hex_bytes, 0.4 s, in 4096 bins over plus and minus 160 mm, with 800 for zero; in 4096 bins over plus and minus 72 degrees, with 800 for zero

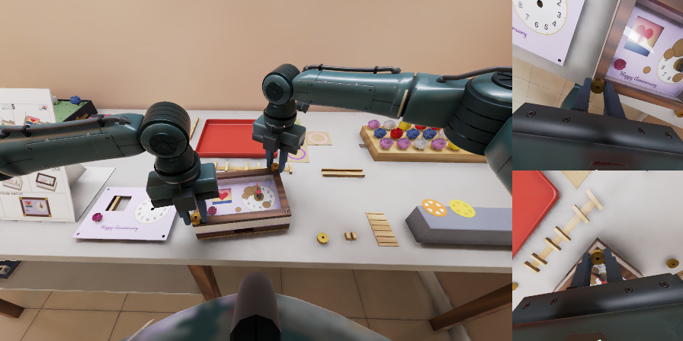R 50 379 413, 0 100 1, 86 0 -51, 22. L -124 379 257, 0 100 0, 98 0 22, 22. Base. Head 0 44. Camera 458, 0 69 72, 100 0 0

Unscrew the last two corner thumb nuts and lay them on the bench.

80A7FF7FE8038002DDFF68017FC8008098022E5FEF800800800800800
